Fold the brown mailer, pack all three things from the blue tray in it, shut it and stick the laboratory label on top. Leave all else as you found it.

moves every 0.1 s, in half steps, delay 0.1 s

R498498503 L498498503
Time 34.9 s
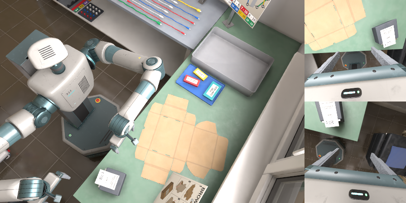C566 R397776255500600500448500415128e313713258 L473775315500600500448500415128e509718392

R498496503 L499496502
R498488503e503490499 L499488502e499492497
R501476503e504478498 L501478503e499482497
R501464503e504464498 L500464504e499468497
R501454503e504456498 L500454504e499458497
R498444503e503448499 L498444503e499450497
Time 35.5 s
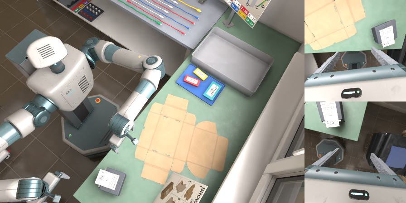C566 R397774255500600500448500415128e313710258 L473773315500600500448500415128e509715392

R498434503e502440501 L498434503e497444498
R498434503e503440502 L498434503e497442498
R499438502e504442500 L501440503e497446498
R499442502e503446499 L501444503e498450496
R499448502e504448498 L501448503e499452497
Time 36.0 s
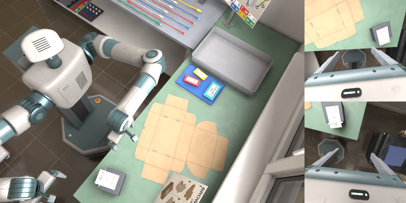C566 R397760255500600500448500415128e313698258 L473759315500600500448500415128e508703392

R500448504e504448498 L498448503e499452497
R500448504e504450498 L498448503e499452497
R500448504e504450498 L498450503e499452497
R498446503e503448499 L500446504e499452497
R499448502e503448499 L500448504e499452497
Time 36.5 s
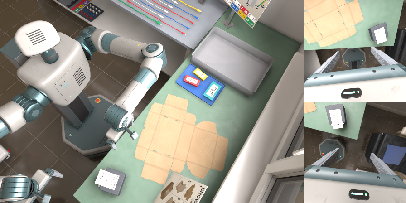C566 R398749255500600500448500415128e313687258 L473748315500600500448500415128e508693392

R499448502e503450499 L501448503e499452497
R499450502e504452498 L499450502e499454497
R498448503e504450498 L499448502e498452496
R500446504e503448499 L498446503e498452496
R500448504e503450499 L498448503e499454497
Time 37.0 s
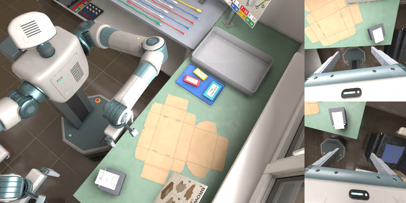C566 R397739255500600500448500415128e313677258 L473738315500600500448500415128e508682392

R500450504e504452498 L500452504e499456497
R498448503e504452498 L500450504e499454497
R498450503e504452498 L500452504e499454497
R499450502e504450498 L498450503e499454497
R500450504e504450498 L498450503e500452496
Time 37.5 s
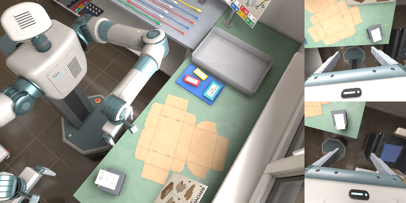C566 R397728255500600500448500415128e313666258 L473727315500600500448500415128e508671392

R500448504e504448498 L499448502e500450496
R500450504e502448497 L501450503e500452496
R498456503e502454497 L500458504e502456497
R498468503e502466497 L500468504e502468497
R498480503
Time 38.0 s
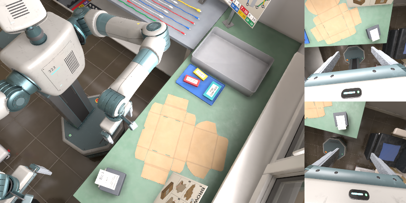C566 R398719255500600500448500415128e313656258 L473718315500600500448500415128e509661392

hold
hold
hold
B500504499
L498496503 B498512496
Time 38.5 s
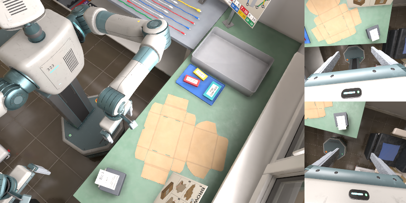C566 R397716255500600500448500415128e312653258 L473715315500600501448500415128e509659392

B497523492
B496534488
B495544485
R504494509 B494552483
B494558481
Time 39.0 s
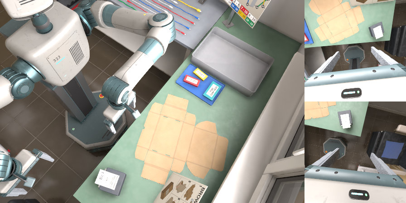C566 R398716270500600501444501417128e314653273 L477715327500600501444500417128e515658401

B493561479
B493563478
B493564478
B493563479
B493560480
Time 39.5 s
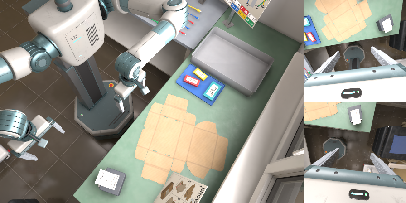C566 R403716300500600500438500422128e318653309 L485715350500600501438500422128e529659420

B494555482
B495548484
B496539487
B497529490
B497518493
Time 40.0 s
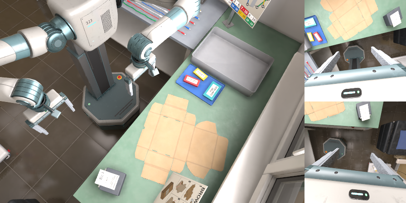C566 R409715323500600500433500426128e325654339 L494715368500600500433500426128e542659435

B498508497
hold
hold
hold
hold
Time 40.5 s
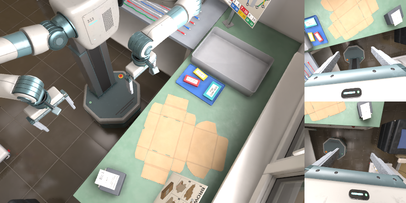C566 R408716325500600501432501426128e326654344 L494715369500600501432500426128e544659438

hold
hold
hold
hold
hold
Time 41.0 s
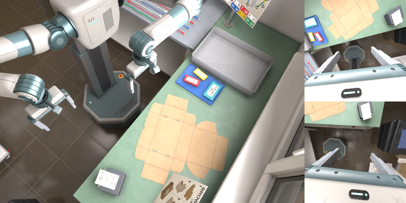C566 R409716325500600500432500426128e326653344 L495715370500600500432500426128e545658438

L498500503
L494502506500496504500
L485504505500492512500
L474508505502486517500e505514499
L462512506502482524500e509516501
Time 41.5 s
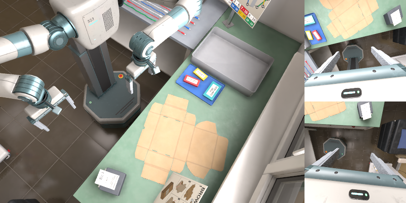C566 R409716325500600500432500426128e326653344 L493716370496600500434498424128e545659438

L451514504503476530500e512520503
L440514504506470538500e518528506
L431510504509462544500e519534507
L425502502512454551500e523538509
L419494499516448556500e526544511
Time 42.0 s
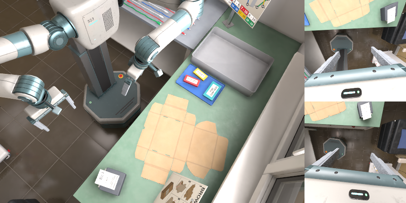C566 R409716325500600500432500426128e326653344 L481719370471596500454487412128e548663440

L415484495522444561500e528550512
L414472489530438568500e530556515
L421460481537432572500e531558518
L430448473545428577500e532560521
L444436461554424582500e533564524
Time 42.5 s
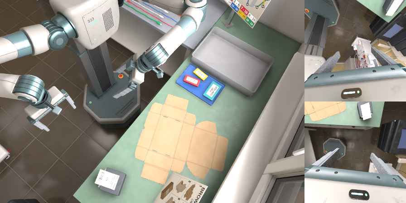C566 R409716325500600500432500426128e326653344 L465715367435576495497492400128e554673443

L464428447564422586500e532568525
L490426434572420591500e530574524
L516430421580420593500e530576529
L545442411587420597500e529578533
R500498504 L574458402592422600500e526578534
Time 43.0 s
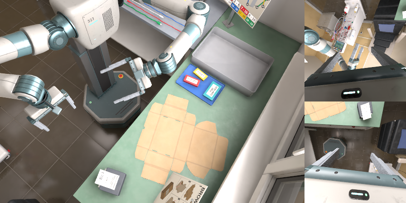C566 R409716325500600500432500426128e326653344 L460700353409527469541557429128e560686449

L603482398596424605500e524580535
L627510398598426606500
L648546406601428610500
L661580418601428610500
L668616434599428611500
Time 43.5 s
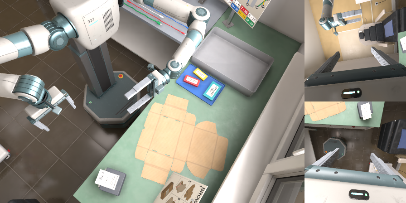C566 R409716325500600500432500426128e326654345 L484700332430497429492600503128e566701457

L670648455599430609500
L662676481597430608500
L650696509593430603500e508562546
L632710535589430598500e506556545
L615712560586430592500e505548542
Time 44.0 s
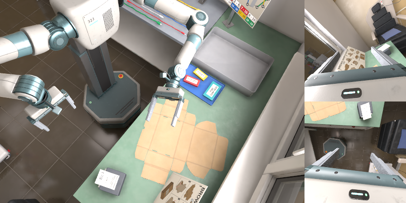C566 R409716325500600500432500426128e326654345 L519735325472518406416542533128e569716467

L600704582582430582500e506538541
L584686598574432571500e506530538
L574662608569436561500e507514532
L566638610561440550500e508500526
L559614609556444539500
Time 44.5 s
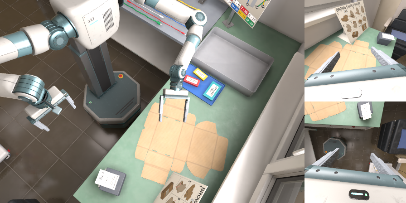C566 R409716325500600500432500426128e326654344 L537772341494555417402482495128e570725477

L552590605551450532500
L547570599546456524500e508486514
L540554590540462519500e509482512
L532540581533466515500e508480510
L526532571528470512500
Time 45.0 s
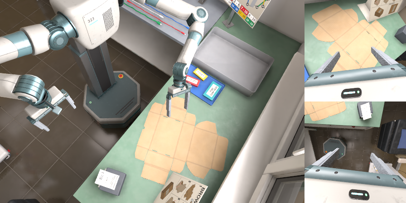C566 R409716325500600500432500426128e326654344 L548793364504582443420468449128e572723483

L521522556521476508500
L514516543516484505500
L509508528510490503500
L504502516
hold
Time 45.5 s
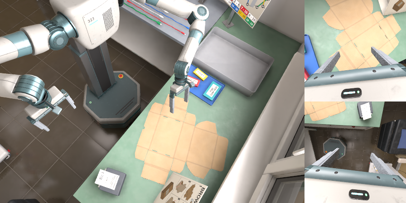C566 R409716325500600500432500426128e326654344 L552797374507589454430472435128e573722485

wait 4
L500498504
hold
hold
hold
R500498504
R503500506501502498500
R509502512506506494500
R518506517512510488500e497508498
R525508524516516484500e495514497
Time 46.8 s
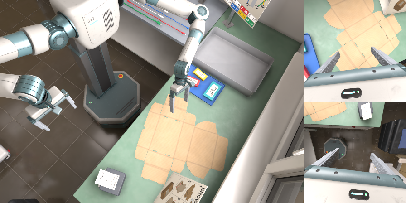C566 R410716326501600502432502427128e326654344 L552797375507589455430472434128e573722485

R536508530522522478500e492518498
R546506536528528472500e488528497
R559502541535534467500e487536495
R570496543542540464500e485544494
R580488542548546461500e486550492
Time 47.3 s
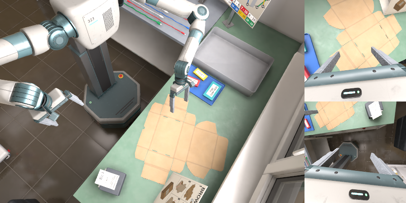C566 R418718332519597517423526442128e323659344 L552797375507589455430472434128e573722485

R589476538556552459500e487556490
R597462531566556458500e488560488
R604446521575560458500e490570485
R606432504584562459500
R605422483592566461500
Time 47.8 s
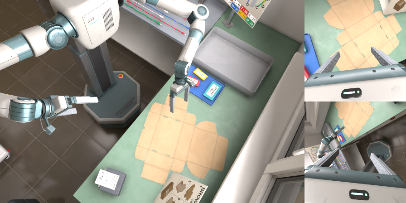C566 R437713339555573541423563493128e320671342 L552797375507589455430472434128e573722485

R602416460601566462500e506584478
R598414435610566467500e512588475
R594420411619564470500e524592467
R587434386628562475500e531590467
R582458367635558479500e538586467 Le499502497
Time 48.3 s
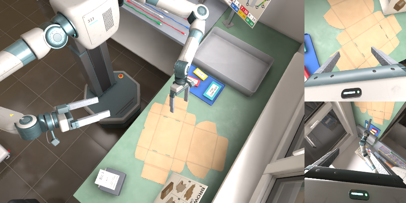C566 R459696330589521541455551573128e321687338 L552798375507589455430472434128e573722485

R578486354639554484500e547582463
R580520343646552488500e558580460
R584558340652550494500e569576457
R583598354651544500500e573566459 L501496503
R584634371649540503500e582560458
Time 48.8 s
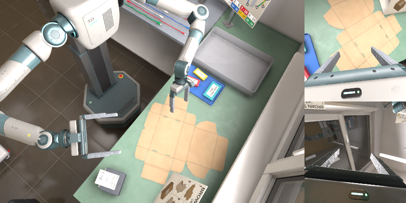C566 R477695299599488504492459591128e331704331 L552798375507589455430472434128e573722485

R587664391646538508500
R589688415643536514500
R590702441640536519500e611538456
R588708468636536521500e619532458
R584706491627538525500e627522461
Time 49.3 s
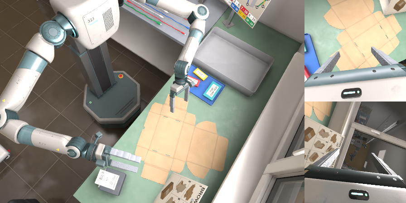C566 R494725277596507474512402516128e350715322 L552797375507589455430472434128e573722485

R576698512618540527500e629514466
R568682530609540531500e630508472
R558662543599540532500e630498476
R548640553591540535500e627490481
R536618558579540535500e621488487
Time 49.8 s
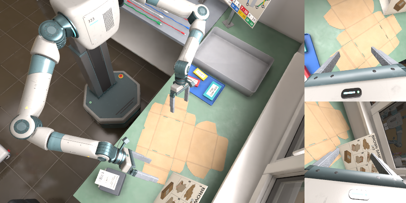C566 R512771278581555477520438424128e376718316 L552797375507589455430472434128e573722485

R526596559569538536500e613482492
R520578558560536535500e609478496
R514560555553534533500e600474498
R510544550544532532500e596476503
R505530542538530529500e583476504
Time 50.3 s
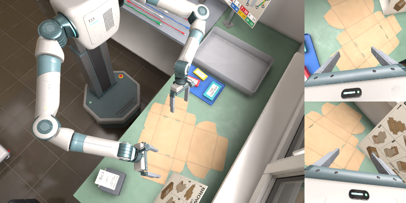C566 R518793290559581493504489401128e399714314 L552797375507589455430472434128e573722485

R504518537532526525500e575476507
R501512531525524521500e566480506
R501506526519520518500e556484507
R500504521514514515500e544490507
R498500515510510511500
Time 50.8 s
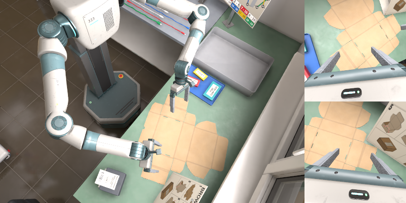C566 R519798297542591503485511402128e412708315 L552797375507589455430472434128e573721485

R498498511 L499498502
hold
hold
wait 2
R500496504
hold
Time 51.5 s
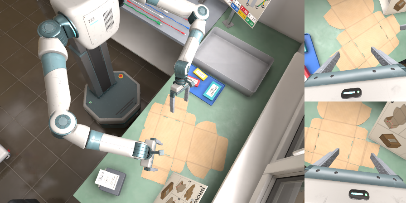C566 R519798299538592506480514403128e415707316 L552797375507589455430472434128e573722485

R500494504
R498496503
hold
hold
R519520488500502500460 L499526502500500500460
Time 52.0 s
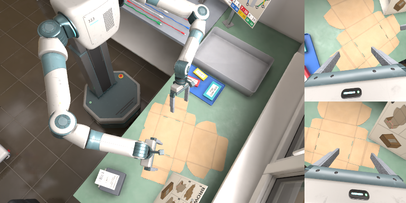C566 R519798299538592506480514403128e415707316 L552797375507589455430472434128e573722485

R536548475499502502460 L498558503502500501460
R538584474499500502460 L498590503502500501460e484546488
R527602481499500502460 L499600502500500500460e481550489
R512582491500500500460 L499574502500500500460
R504542498498502499460 L496536502498500499460
